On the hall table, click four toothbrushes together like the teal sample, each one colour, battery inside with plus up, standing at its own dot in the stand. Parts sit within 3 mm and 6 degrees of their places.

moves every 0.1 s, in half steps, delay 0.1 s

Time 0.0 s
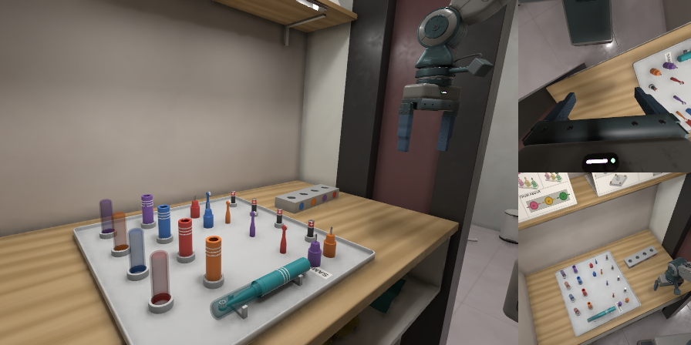C513 R586519393500600500407500463110e635411338

hold
B500500505
B500500518
B500500537
R498500499 B500500555
B500500565
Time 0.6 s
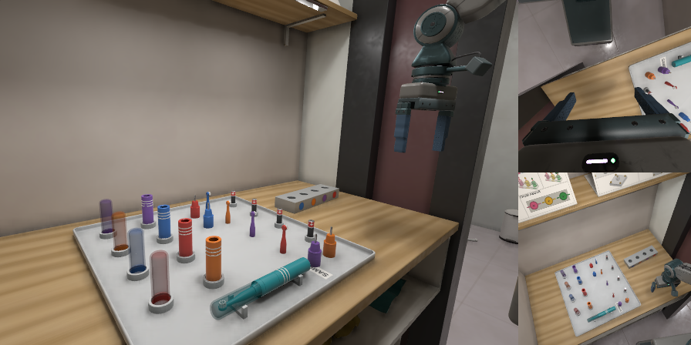C513 R583519390500600500409500459110e634411337

R498500499 B501500569
B501500566
B500500559
B500500546
B500500529
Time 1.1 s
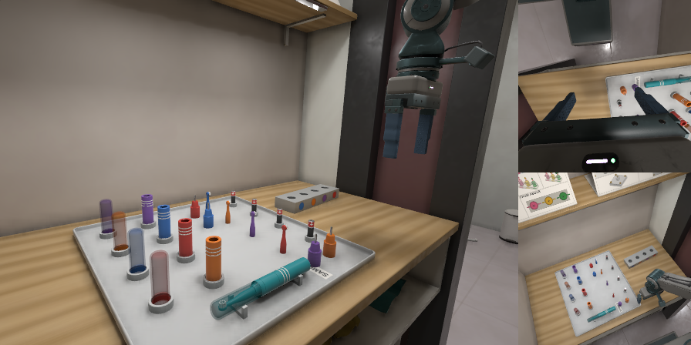C513 R566519372500600500421500439110e629411333

R502500501 B502500511
R503500503 B512500500
B528500497
B543500498
B550500498
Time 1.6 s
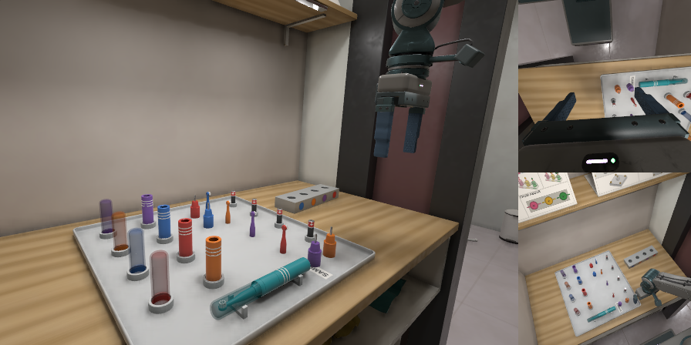C513 R559519373500600500424500435110e625411335

R499500502 B548500499
B538500499
B522500500
hold
hold
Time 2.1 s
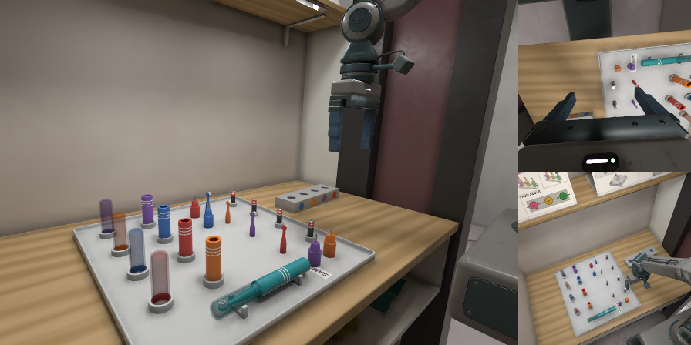C513 R546519388500600500424500435110e611411351

hold
hold
hold
hold
R485506490502494501500
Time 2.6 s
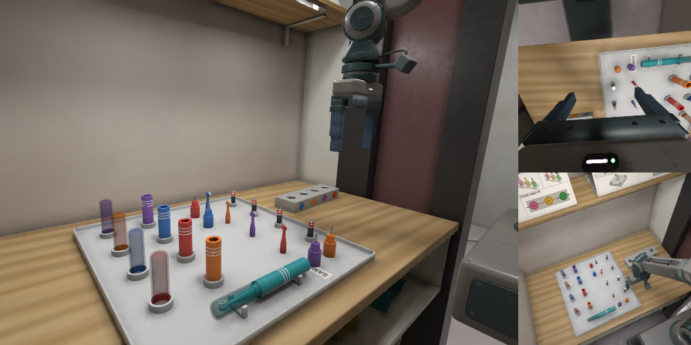C513 R547519388500600500424500435110e611411351

R464512480502486504500
R439520466503478505500
R422526456503472508500
R410530448505466510500
R407530446505464512460
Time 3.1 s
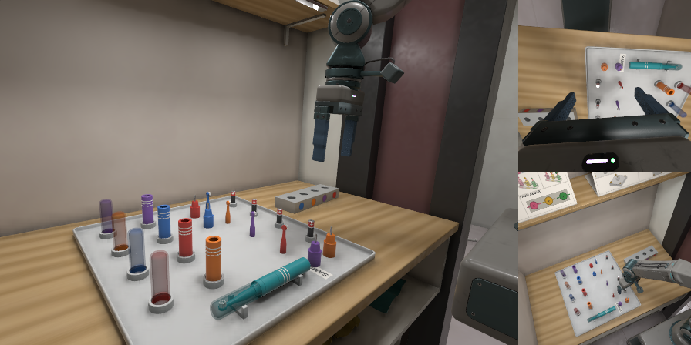C513 R536523381496600502434499425110e604412353

R407530446505464512460
R407530446504466511460
R404532446505466510475
R405530445506464511500
R408530444505464512500
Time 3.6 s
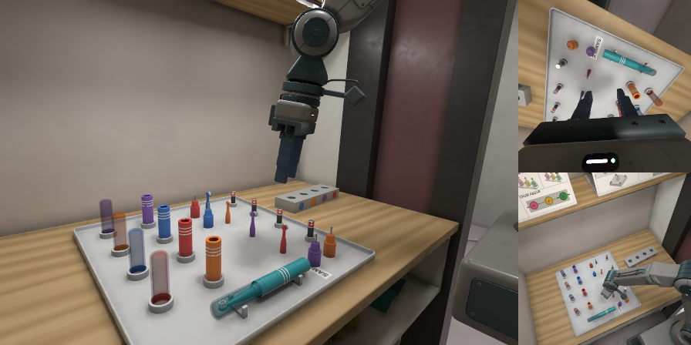C513 R508532366486599503464498407045e588418356

R414528450504466511500
R429524460505468510500
R445522469505470510500
R456524475502482507500
R459530480
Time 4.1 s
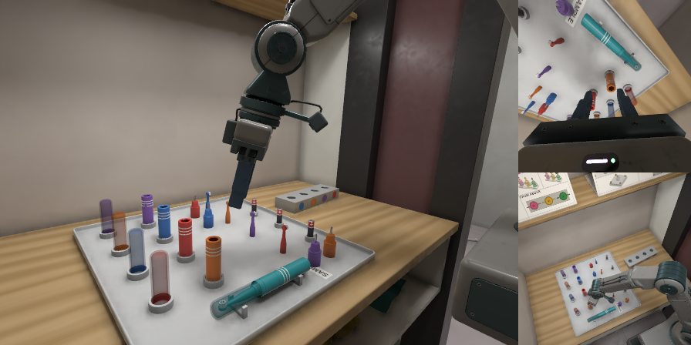C513 R490539354476597502493500400045e573425357

R471532488
R485526495
R496514502
hold
hold
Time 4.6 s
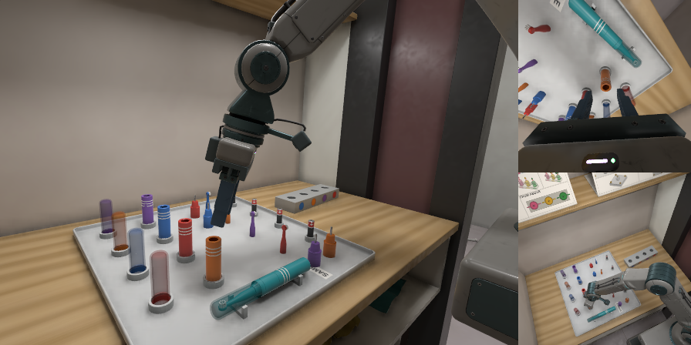C513 R484545352476597502493500400045e566430357

hold
hold
R498516499
R495532496
R493546496
R489550498
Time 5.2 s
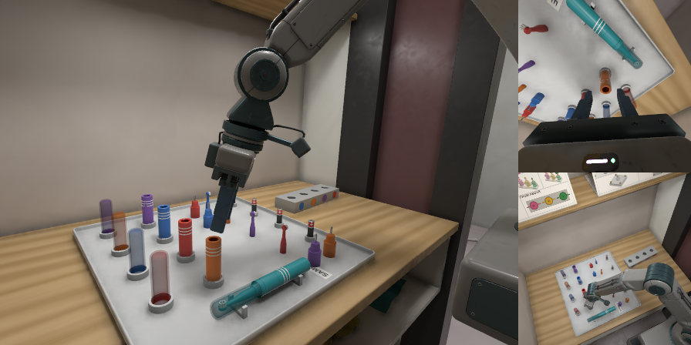C513 R484548352476597502493500400045e564432356

R489552501
R489548501
R490538499
R494526500
R496512502
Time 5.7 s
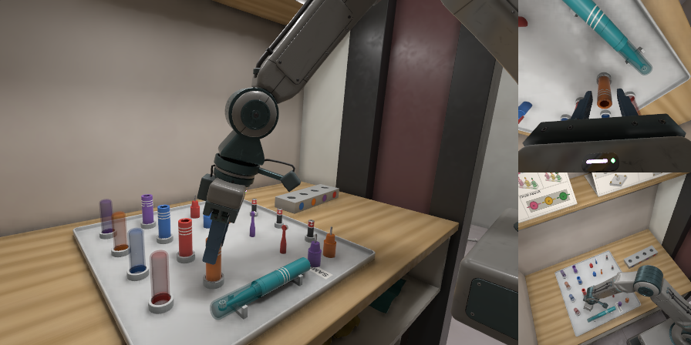C513 R481561352476597502493500400045e556439356

hold
hold
R503500500500498500460
R500500500500498500460
R500500500500500500470
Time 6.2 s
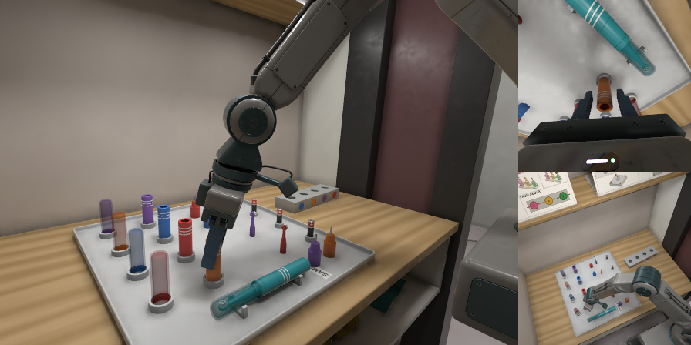C513 R481562352476597502493500400044e555440356

hold
hold
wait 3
R502478501
R503456505
R512438523
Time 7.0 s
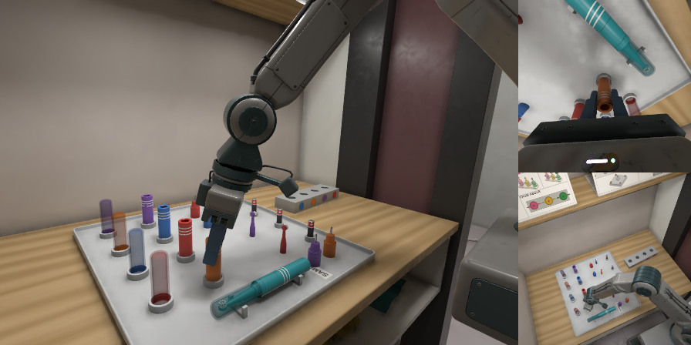C513 R481561352476597502493500400024e556440356

R523434547
R535444573
R545458589500504500500
R547476593500516500500
R544484590500530500500
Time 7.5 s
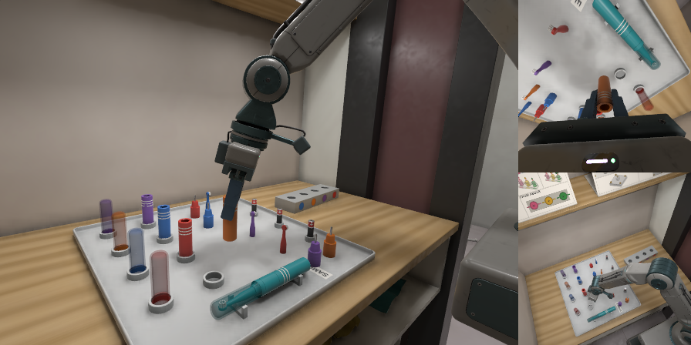C513 R487546366476597502492500400024e568431364

R544490593500536500500
R548494600500536500500
R552496605500532500500
R553498604501528498500
R550500604501524498500
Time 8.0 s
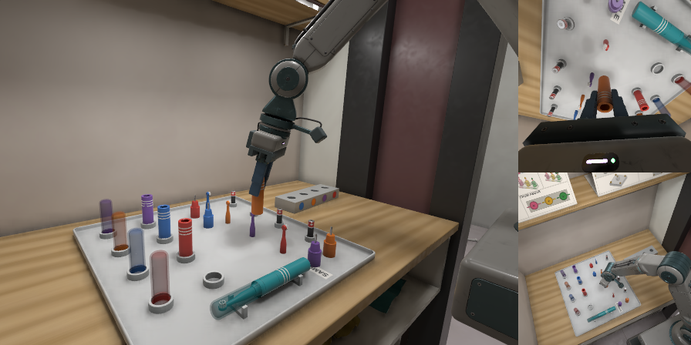C513 R498544388477597508467500406024e576427369

R550500604500524500500
R550502604500524500500
R551502603500524500500
R551502603500524500500
R550502604500526500500
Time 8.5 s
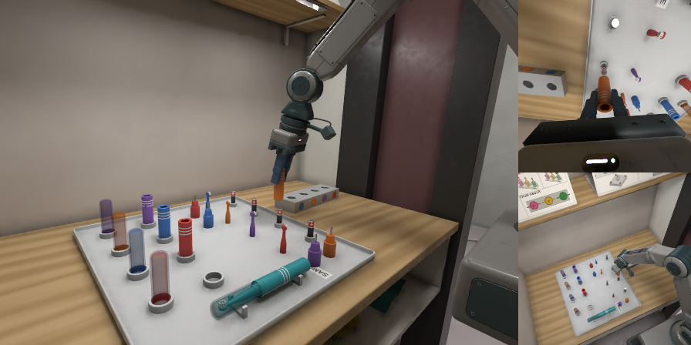C513 R513544418480597513445500417024e582427378

R550502604500532500500
R550502601501534498500
R548502594501536498500
R543504588502532501500
R543506588502520501500
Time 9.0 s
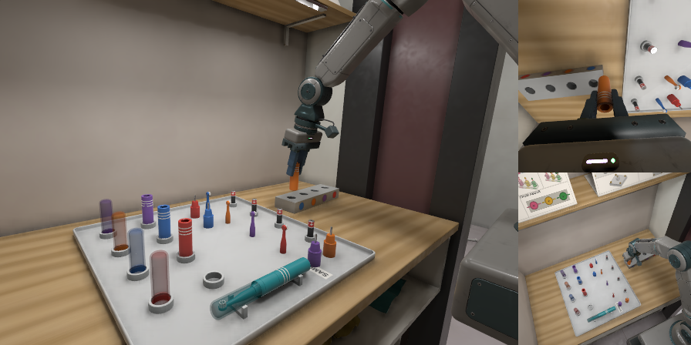C513 R526545444485597518424500435024e584430387

R543508585
R537510574
R528514556500500500500
R517516533
R507518514
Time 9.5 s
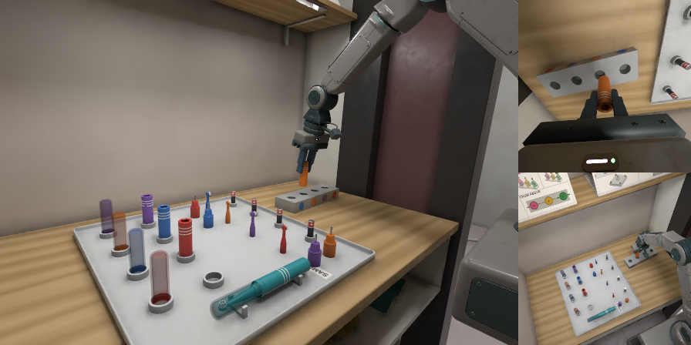C513 R536547463486597520418500442024e587436397

R502512504
R500506500
hold
hold
hold
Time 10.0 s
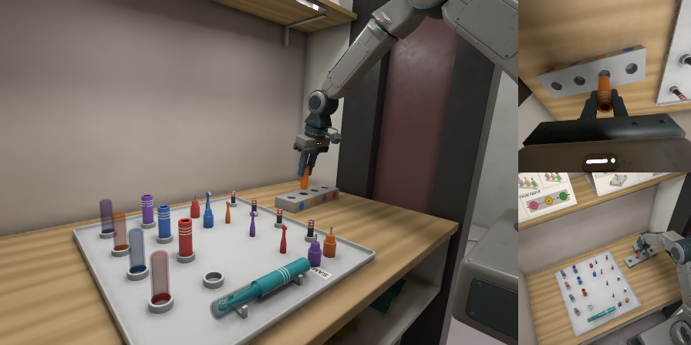C513 R537550466486597520418500442024e587437399

R500514497
R501528496
R500530497
R498524499
R500528500
R500536500
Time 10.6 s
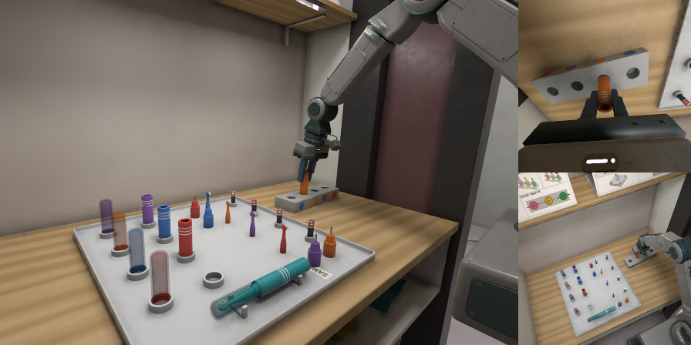C513 R537555465486597520418500442024e586440401

R500530500
R500520500
R500508500
hold
hold
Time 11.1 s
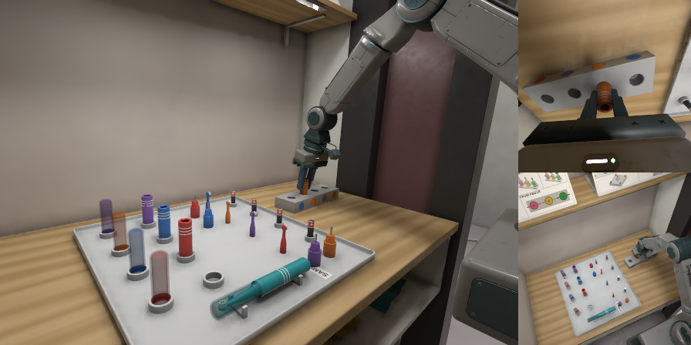C513 R537561465486597520418500442024e584443403

R500504500500500500517
hold
hold
hold
hold
hold
